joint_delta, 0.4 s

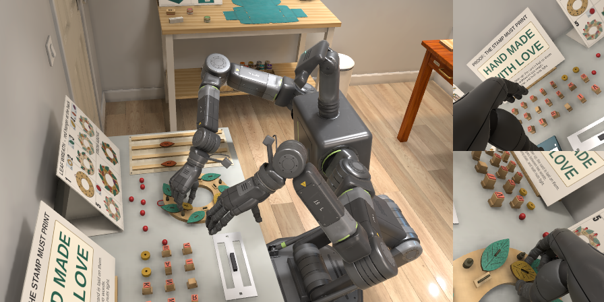R joints 116 19 -113 103 63 -41 61, 516 61 854, 7 6 -100, 74 66 9, 15, tips 15 25 124, 15 67 125, 7 43 69, -10 41 62, -22 39 56. L joints 119 76 -61 109 89 -101 32, 425 384 1109, 2 0 -100, -100 0 -2, 96, tips 15 12 123, 21 -106 124, 4 -106 125, -13 -107 122, -28 -104 102. Torso joints 183. Base. Camera 597 1098 1898, -16 -77 -62, -98 17 3

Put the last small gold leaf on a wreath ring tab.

R500500500500500500500505t501496500i500504500m500500500r499500500l500500500 B500500500
